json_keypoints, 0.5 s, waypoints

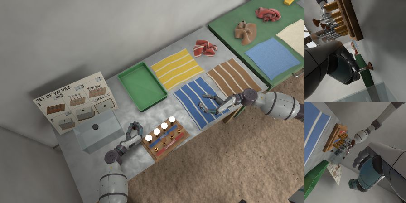R 798 -222 174, 88 47 -1, -47 88 0, 41, tips 21 27 153, 30 88 155, 6 89 154. L 958 190 59, 84 -47 -26, 49 87 0, 5, tips 21 -44 154, 30 -70 155, 6 -69 155. Base. Camera 526 261 1268, 37 -20 -91, -58 -81 -6
{"right": {"points": [691.5, -277.9, 174.6, 811.8, -248.6, 173.7, 783.2, -194.7, 174.0], "thumb": [21.2, 26.9, 153.0], "index": [30.2, 88.0, 155.0], "middle": [5.6, 88.7, 154.2]}, "left": {"points": [857.4, 246.7, 90.4, 964.5, 200.6, 59.5, 952.3, 178.9, 59.5], "thumb": [21.5, -43.9, 153.8], "index": [29.8, -70.0, 155.3], "middle": [5.5, -68.6, 154.7]}, "base": [0.0, 0.0, 0.000]}

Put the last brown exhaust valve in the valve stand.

{"right": {"points": [691.6, -277.9, 174.6, 812.0, -248.7, 173.7, 783.1, -194.5, 173.9], "thumb": [21.1, 27.0, 153.0]}, "left": {"points": [857.4, 246.5, 90.1, 963.4, 198.4, 59.4, 953.6, 181.0, 59.3], "thumb": [22.4, -59.6, 149.3], "index": [29.8, -58.4, 152.0], "middle": [6.5, -65.9, 152.9]}}
